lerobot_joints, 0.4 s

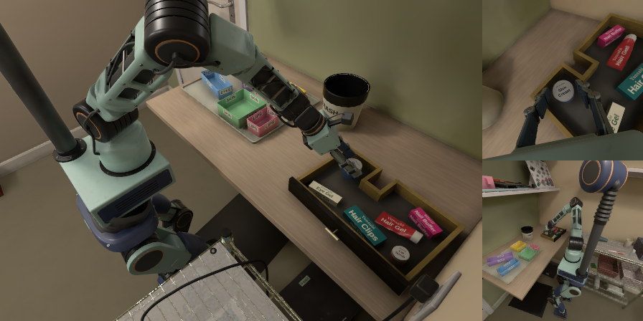R joints 74 44 44 116 57 -28 108, 504 -390 61, 48 -43 -76, -67 -74 0, 63. Torso joints 364. Base. Camera -81 -650 712, 41 54 -73, 75 -65 -7
{"j1.pos": 73.9, "j2.pos": 44.3, "j3.pos": 43.9, "j4.pos": 116.2, "j5.pos": 57.3, "j6.pos": -28.2, "j7.pos": 108.1, "grip.pos": 45, "t1.pos": 363.9, "forward.pos": 0.0, "left.pos": 0.0, "turn_left.pos": 0.0}

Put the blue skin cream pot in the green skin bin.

{"j1.pos": 73.9, "j2.pos": 45.4, "j3.pos": 44.0, "j4.pos": 116.1, "j5.pos": 55.9, "j6.pos": -28.9, "j7.pos": 108.9, "grip.pos": 46, "t1.pos": 364.0, "forward.pos": 0.0, "left.pos": -0.1, "turn_left.pos": 0.0}
